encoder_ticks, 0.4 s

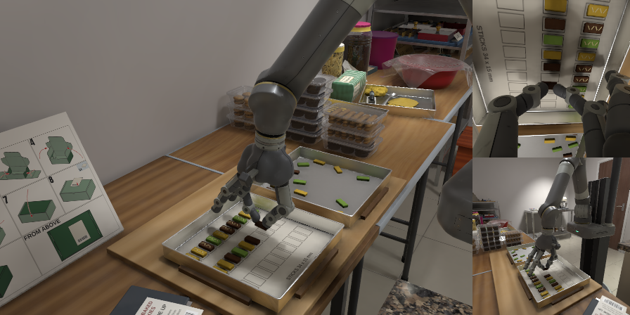R joints -38 29 -6 118 -7 33 14, 481 256 70, 9 1 -100, 98 17 9, 7, tips 0 -18 175, 30 98 175, 0 13 177, -30 98 175. Torso joints 666. Camera -60 897 608, 63 -65 -43, -72 -69 -1
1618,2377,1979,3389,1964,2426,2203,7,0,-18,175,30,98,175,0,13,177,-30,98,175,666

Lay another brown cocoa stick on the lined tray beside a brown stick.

1612,2409,1980,3387,1980,2383,2230,0,0,-13,174,30,98,176,0,7,175,-30,98,176,666
